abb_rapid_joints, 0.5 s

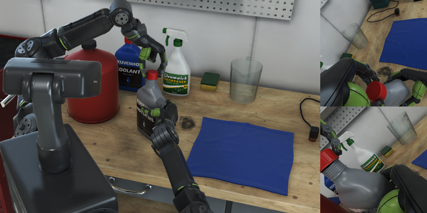R joints 61 -16 -73 70 -164 27 -59, 452 378 1019, -16 96 -21, 99 16 -1, 51, tips 15 14 124, 21 80 126, 4 81 125, -12 81 122, -27 80 109. L joints 133 73 -105 97 99 -84 26, 453 386 1138, -11 -12 -99, -99 1 11, 31, tips 15 -24 124, 24 -70 125, 6 -70 125, -10 -43 56, -22 -42 51. Torso joints 385. Camera -150 -725 1835, 42 73 -55, 87 -49 2
T_ROB_R: MoveAbsJ [60.7,-16.1,-73.3,70.1,-163.5,26.9,-59.2], vmax, fine, tool0;
T_ROB_R: g_MoveTo 51.1;
T_ROB_R: Set_thumb [15.3,14.3,124.5];
T_ROB_R: Set_index [20.9,80.1,125.5];
T_ROB_R: Set_middle [4.1,80.8,125.1];
T_ROB_R: Set_ring [-12.5,80.8,121.6];
T_ROB_R: Set_little [-27.5,79.7,109.0];
T_ROB_L: MoveAbsJ [133.4,73.3,-105.1,96.8,98.7,-84.4,26.2], vmax, fine, tool0;
T_ROB_L: g_MoveTo 31.2;
T_ROB_L: Set_thumb [14.8,-24.0,123.9];
T_ROB_L: Set_index [24.3,-70.3,125.5];
T_ROB_L: Set_middle [5.7,-70.0,124.8];
T_ROB_L: Set_ring [-10.0,-43.1,55.9];
T_ROB_L: Set_little [-21.8,-41.7,51.0];
Set_torso [385.4];

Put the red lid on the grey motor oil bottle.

T_ROB_R: MoveAbsJ [60.8,-16.0,-73.3,70.1,-163.2,27.0,-59.2], vmax, fine, tool0;
T_ROB_R: g_MoveTo 36.3;
T_ROB_R: Set_thumb [16.2,56.2,110.5];
T_ROB_R: Set_index [20.1,57.2,120.5];
T_ROB_R: Set_middle [3.9,68.6,123.1];
T_ROB_R: Set_ring [-11.6,74.9,120.7];
T_ROB_R: Set_little [-28.0,75.5,108.9];
T_ROB_L: MoveAbsJ [133.8,76.1,-105.0,105.4,90.7,-81.9,29.3], vmax, fine, tool0;
T_ROB_L: g_MoveTo 16.2;
T_ROB_L: Set_thumb [16.8,-47.0,116.9];
T_ROB_L: Set_index [22.4,-57.3,122.4];
T_ROB_L: Set_middle [5.6,-59.1,120.9];
T_ROB_L: Set_ring [-10.1,-43.4,55.7];
T_ROB_L: Set_little [-21.1,-40.8,51.8];
